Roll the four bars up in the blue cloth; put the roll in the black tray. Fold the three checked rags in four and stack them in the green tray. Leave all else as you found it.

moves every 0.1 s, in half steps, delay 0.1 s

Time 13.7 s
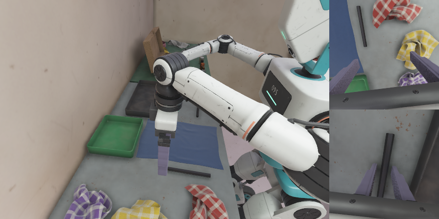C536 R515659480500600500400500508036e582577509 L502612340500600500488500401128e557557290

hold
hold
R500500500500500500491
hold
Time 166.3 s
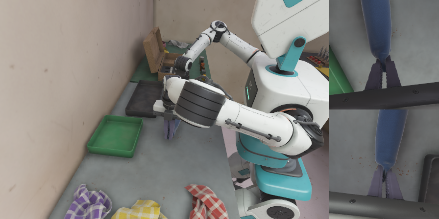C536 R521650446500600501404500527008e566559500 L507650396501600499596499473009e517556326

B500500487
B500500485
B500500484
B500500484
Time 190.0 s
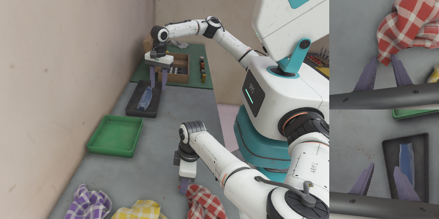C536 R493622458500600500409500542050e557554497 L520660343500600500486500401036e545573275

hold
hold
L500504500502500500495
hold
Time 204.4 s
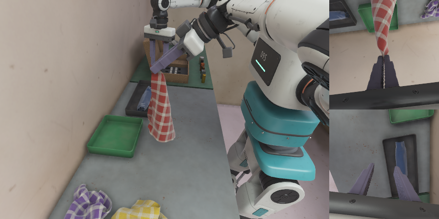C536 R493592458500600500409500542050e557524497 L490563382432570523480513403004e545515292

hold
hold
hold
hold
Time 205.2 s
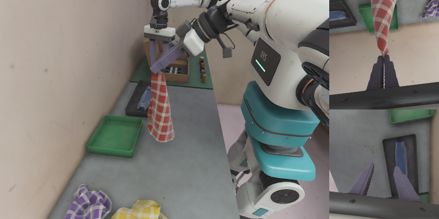C536 R493592458500600500409500542050e557524497 L490563382432570523480513403004e545515292

hold
hold
hold
hold
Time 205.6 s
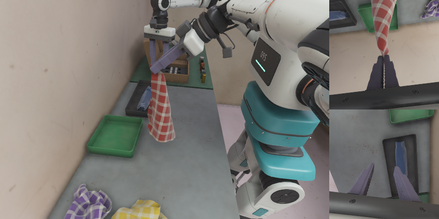C536 R493592458500600500409500542050e557524497 L490563382432570523480513403004e545515292

hold
hold
hold
hold
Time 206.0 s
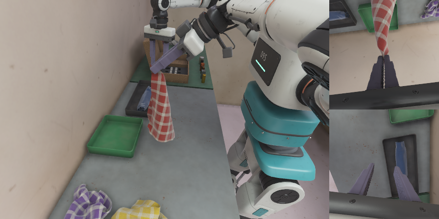C536 R493592458500600500409500542050e557524497 L490563382432570523480513403004e545515292

hold
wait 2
R500502498498500500500
R501506494496498502500
R501510490490496501500
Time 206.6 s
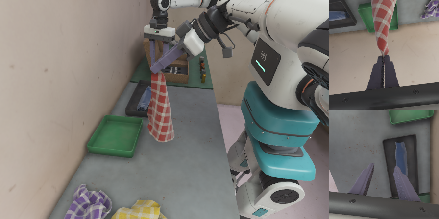C536 R493593457500600499409500542050e557524497 L490563382432570523480513403004e545515292

R503514488486496500497
R504520484482496502500
R504524478477494504500
R503526476475492505500
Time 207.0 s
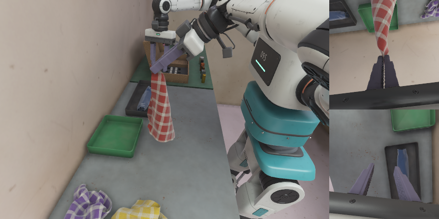C536 R494596454499599488408504538048e558528501 L490563382432570523480513403004e545515292

R503530474473492505500
R505534470469490505500
R506534468467490506500e517540530
R506536468467490508500e521540530
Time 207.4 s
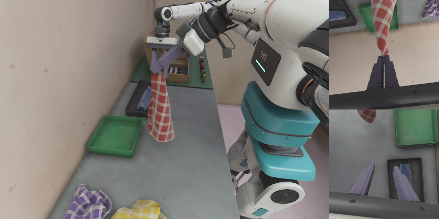C536 R495603448497594467405507531047e561536508 L490563382432570523480513403004e545515292

R506536468467490508497
R506536468465492508500
R506536466465492508500
R506536468467492510500
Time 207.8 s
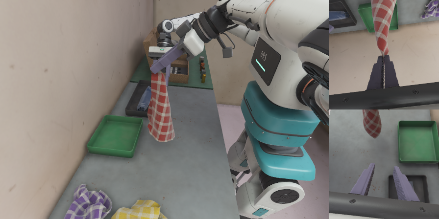C536 R496611441494583444403508522047e565546514 L490563382432570523480513403004e545515292

R504534468469494511500
R503532470471494511500
R505530474471494511500
R505528476475496509500
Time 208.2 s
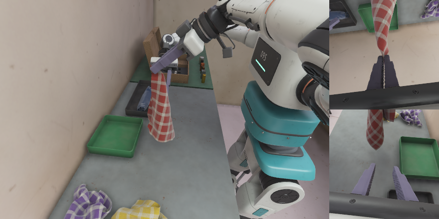C536 R497618434492567426401505515044e568557517 L490563382432570523480513403004e545515292

R502526478477496508497
R502520480481496508500e502530498
R504516484485498506496
R501510490490498503500
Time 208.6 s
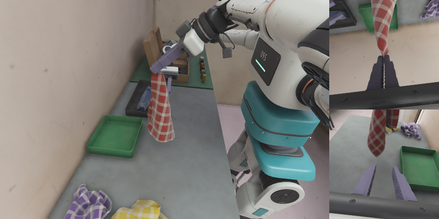C536 R498623430491554416401501512040e569566517 L490563382432570523480513403004e545515292

R501508494492498501500 L500500500
R500504496496500502500
hold
hold
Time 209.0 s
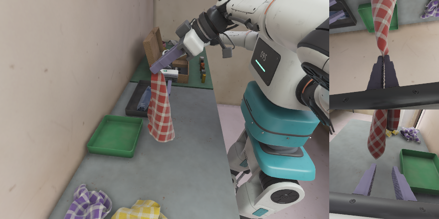C536 R498625429490550414401500511040e569569517 L490563382432570523480513403004e545515292

hold
L500500500500502500500
L502500498500504498500
L504500498498508498500
L504500498498514498500
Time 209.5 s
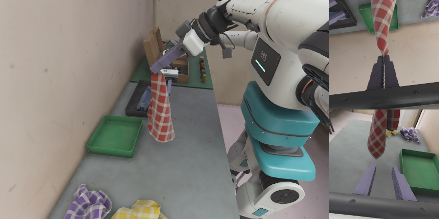C536 R498625429490550414401500511040e570569517 L490564382433570524479513403004e545516291

L506500501498518496500
L508500499497522494500
L510498499497526494500
L512500499498528496500
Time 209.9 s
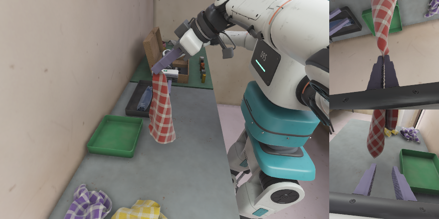C536 R498625429490550414401500511040e570569517 L492563381438573531467512406004e546519287

L512500499498530496500
L512500499498532496500
L510500499500532498500
L512500499502532500500
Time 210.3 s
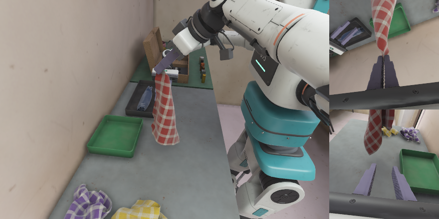C536 R498625429490550414401500511040e570569517 L494563381449575542447512416004e548525281

L512500497502532500500
L512500497502532500500e510522481
L512502499504530500500
L510500499504528502500
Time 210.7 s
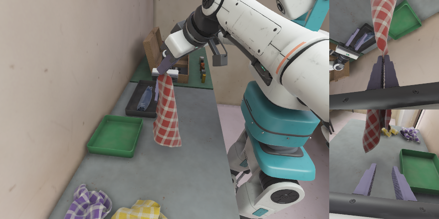C536 R498625429490550414401500511040e570569517 L497564381461574554429513431004e549531276

L510500499504526502500
L508498501506524505500
L508500501506520505500e495536491
L506500499504516502500e484548496
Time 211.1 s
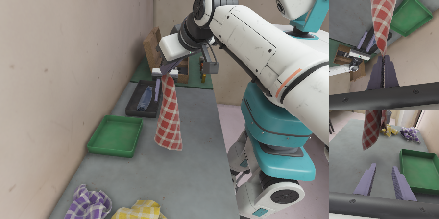C536 R498625429490550414401500511040e570569517 L499563381471571564416513447004e551536273

L504502498502512500500e480552502
L502502500502508500500e481548504
L502504500e487532505
L500508500e496514502
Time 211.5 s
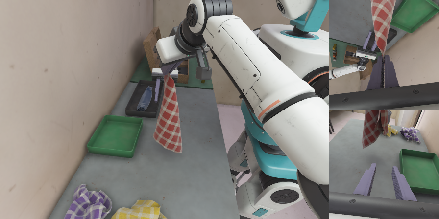C536 R498625429490550414401500511040e570569517 L500564381476570568411513456004e547546273

L500514500e500512498
L500520500e500514498
L500522500e502512496
L500520500e502512496
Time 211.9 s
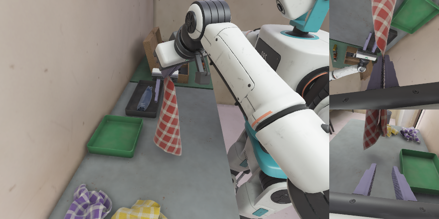C536 R498625429490550414401500511040e570569517 L500566381477570568411513456004e546550273

L500516500e500514498
L500510500
L500506500
hold
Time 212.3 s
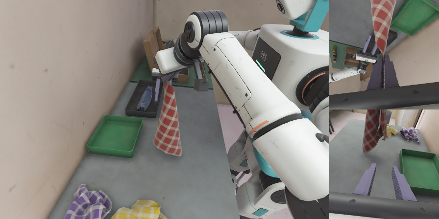C536 R498625429490550414401500511040e570569517 L500570381477569568411513456004e547552273

hold
hold
hold
hold
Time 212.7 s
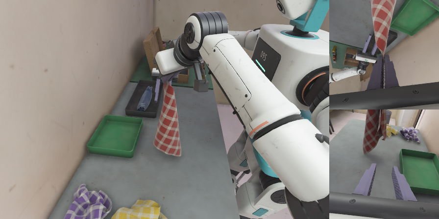C536 R498625429490550414401500511040e570569517 L500570381477569568411513456004e547552272

hold
hold
hold
hold
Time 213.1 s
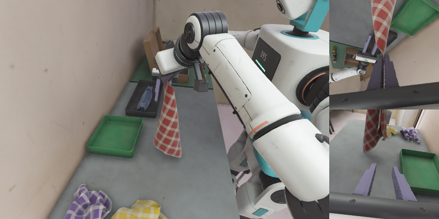C536 R498625429490550414401500511040e570569517 L500570381477569568411513456004e547552273

hold
R504500496
R509500491
R514502483
R519502476498500500500
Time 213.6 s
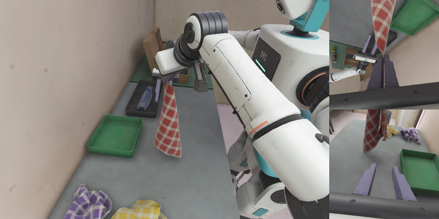C536 R499625428490550414401500511040e570569517 L500570381477569568411513456004e547552273

R523502470
R526502469498500500500
R528504467498500500500
R526504467498500500500
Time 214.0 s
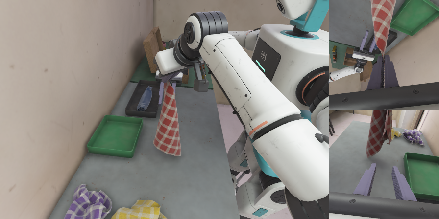C536 R503625422490549413401500511040e571570517 L500570381477569568411513456004e547552273

R523502470498500502500
R521502474
R516502482498500500500
R511502487
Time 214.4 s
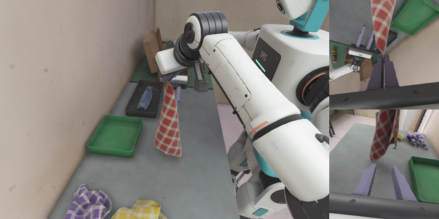C536 R508626415490548413401500511040e572571518 L500570381477569568411513456004e547552273

R505500494
hold
hold
R499498494500504500500
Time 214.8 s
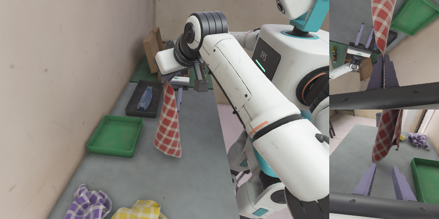C536 R510626414490547412401500511040e572571518 L500570381477569568411513456004e547552273

R498494486502510500500
R496490477504518498500
R495486469504526498497
R492484463502532500500
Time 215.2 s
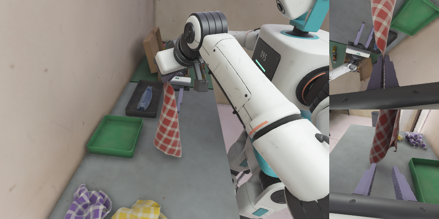C536 R509625411484549414402500519040e572569518 L500570381477569568411513456004e547552273

R493482455500532500500
R497482453498528500500
R496482461496524502500e429370434
R491488473498522502500e442398427
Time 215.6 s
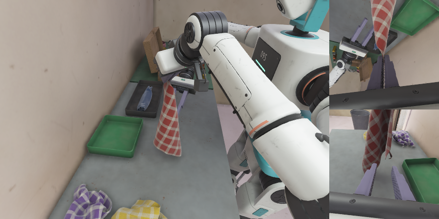C536 R509621401465549420408500540037e563551513 L500570381477570568411513456004e547552273

R489494475500518500500e452430428
R489496473500512500500e461458437
R489502471e469484454
R487508470e474500465
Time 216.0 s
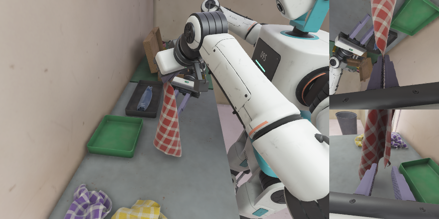C536 R507619395455547424414500551037e552535498 L500570381477570568411513456004e547552273

R485514472e475510467
R483518474
R483518476
R484516480
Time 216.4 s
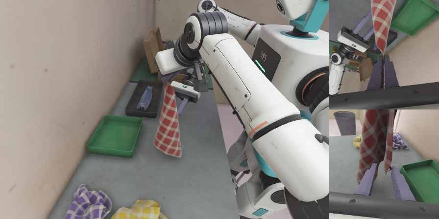C536 R504622389455548425414500552037e547536491 L500570381477570568411513456004e547552273

R490514485
R495508491
R496504498
hold
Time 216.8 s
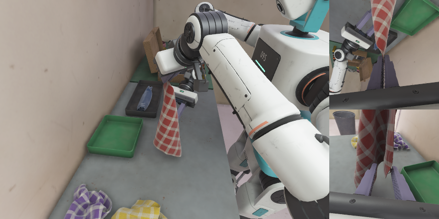C536 R501625385455547425414500552037e544539487 L500570381477570568411513456004e547552273

hold
R502500500500500500488
hold
hold
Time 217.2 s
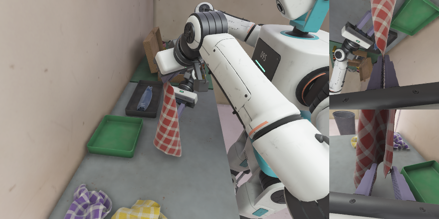C536 R501625385455547425414500552037e544539487 L500570381477569568411513456004e547552273

hold
hold
hold
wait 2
R500500500500500500489
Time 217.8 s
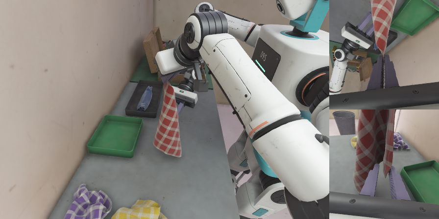C536 R501625385455547425414500552025e544539487 L500570381477569568411513456004e547552273

hold
R500500500500500500486
hold
hold
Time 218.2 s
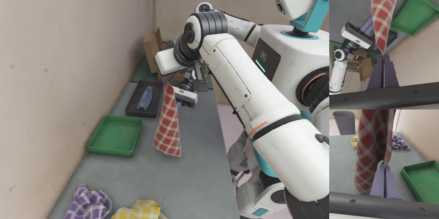C536 R501625385455547425414500552003e544539487 L500570381477569568411513456004e547552273

hold
hold
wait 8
R500498504500498500500
R501496512502494500500 L500502500500498500500
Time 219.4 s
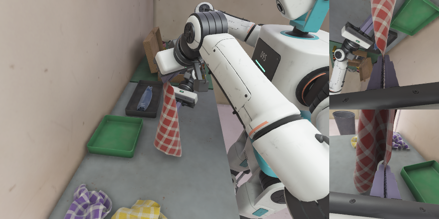C536 R501625385455547425414500552003e544539487 L500570381477569568411513456004e547552273

R502494522506488499500 L498504500498496498500
R503490530508484497500 L498506502496496498500
R504488539510480497500 L496506502496494496500
R503488547512476497500 L496508500498494496500
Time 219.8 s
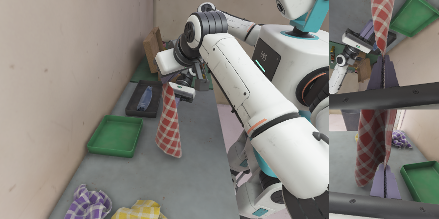C536 R502623391463552423410499543003e548540494 L500571381476571566413514453004e546552273

R500486554513476495500 L496508500496494496500
R500486558513476495500e550570558 L496510502496492496500
R504484555510476497500e533536532 L496508502497492494500
R505482549508478497500e526514523 L496508500497494494500
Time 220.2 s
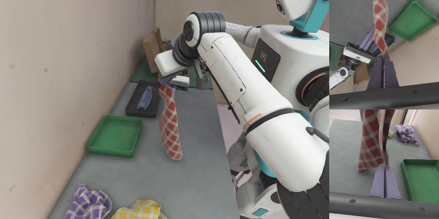C536 R502620403478560423404498526003e559554510 L499573381475573563416516448004e545551274

R503480545508484499500e515500512 L494508499496494496500
R502480540508488499500e513490509 L494510499496492496500
R500476536510494499500 L494508499496494498500
R498474534514498500500 L494508499496494498500
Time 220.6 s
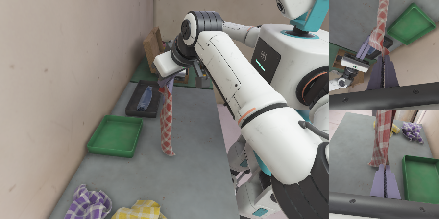C536 R502616412487565425401498515003e563555513 L498575381474576560419518444004e543550276

R496466534518500502500 L492506501498494498500
R494460534522500502500 L490508501496492498500
R492456533526502503500 L490508501496492498500
R490452533528502503500e501438488 L490508501496492498500
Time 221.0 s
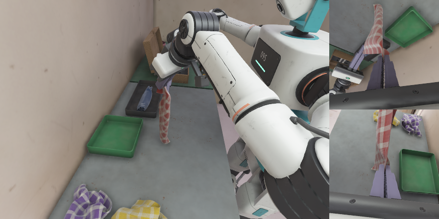C536 R501608420486574435401494515003e565547514 L496577381473578557423518439004e542550277

R490448533530502503500 L490510501496492498500
R490446533532502504500 L488510501496494498500
R490448531532502504500 L488510501496494498500
R489450529532502504500 L488508501496494500500
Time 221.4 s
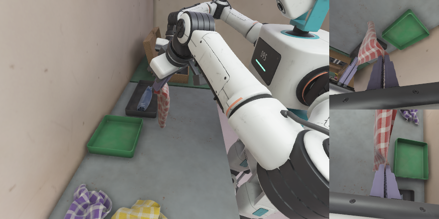C536 R499596427482587453402488515003e565534511 L493579381472580554426518435004e540549279

R489454527530504505500e497446470 L490506501496494500500
R491456523526504505500e499450470 L490506499498494500500
R492462521524502503500 L492506499498494500500
R492470517520502502500 L494506499498496500490
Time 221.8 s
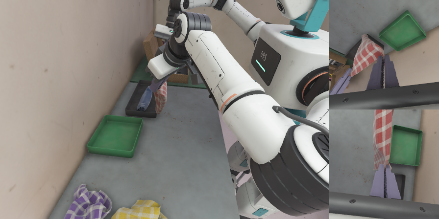C536 R497587432479594473403482514003e565523504 L491580382470580551430517431005e538549281

R495478511514502502500 L496504498498498500500
R497486510508500501500 L498504498498498498500
R499494506504500500500
hold
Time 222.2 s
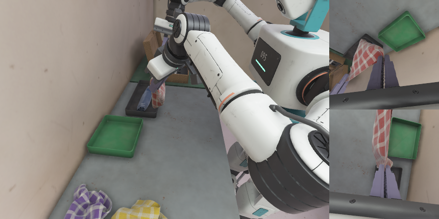C536 R496582434478596481403480513003e564518500 L490581382469581550431517430004e538549282

hold
hold
hold
hold
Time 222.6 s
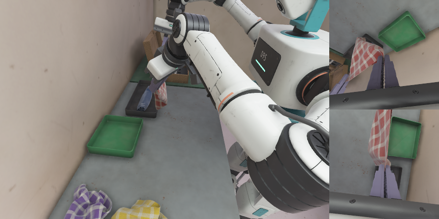C536 R496582434477596482403480513003e564518500 L490581382469581550431517430004e538549282

hold
hold
hold
hold
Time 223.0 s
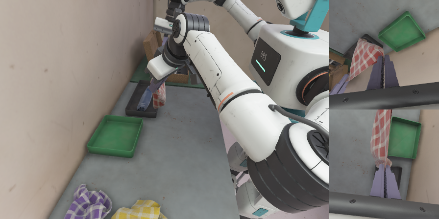C536 R496582434477596482403480513003e564518500 L490581382469581550431517430004e538549282

hold
hold
hold
hold
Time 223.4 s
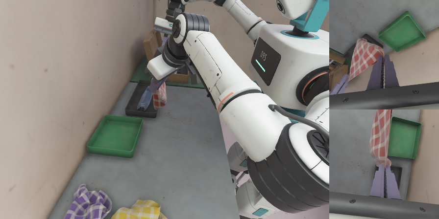C536 R496582434477596482403480513003e564518500 L490581382469581550431517430004e538549282

hold
hold
hold
hold
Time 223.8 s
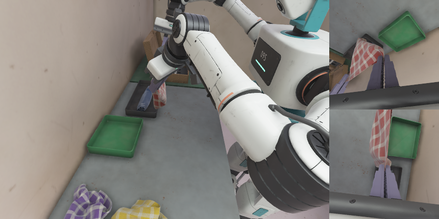C536 R496582434477596482403480513003e564518500 L490581382469581550431517430004e538549282

hold
hold
hold
hold
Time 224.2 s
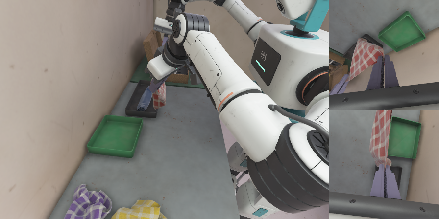C536 R496582434477596482403480513003e564518500 L490581382469581550431517430004e538549282

hold
hold
hold
hold
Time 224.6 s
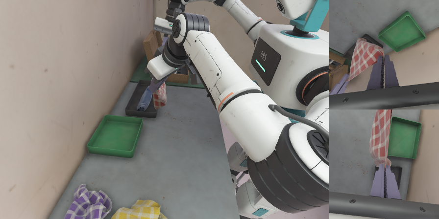C536 R496582434477596482403480513003e564518500 L490581382469581550431517430004e538549282

hold
hold
hold
hold
hold
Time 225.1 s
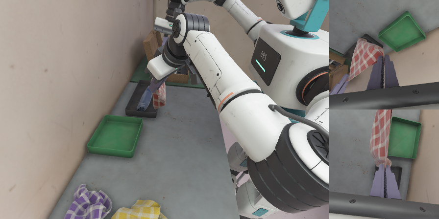C536 R496582434477596482403480513003e564518500 L490581382469581550431517430004e538549282

hold
L498502496498498500500
L498502496498494498500
L500502496499492494500
L500500496499490492500
L499500494499488492500
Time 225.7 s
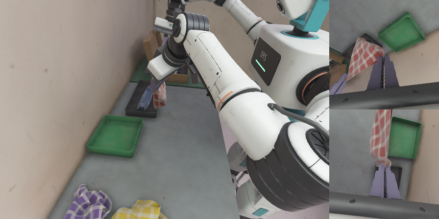C536 R496582434477596482403480513003e564518500 L490581382469581549434519428004e537548282

L498502496501484492500
L500502496501482490500
L500502496501482488500
L500502496502480486500
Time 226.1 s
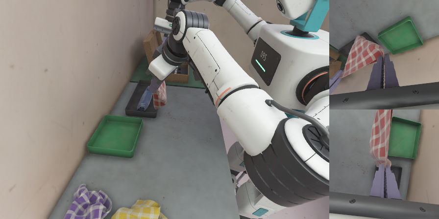C536 R496582434477596482403480513003e564518500 L490581382469583547443524421004e537548283

L500502498502478486500
L500500498502476486500
L500500498502474486500
L500502496502472484500
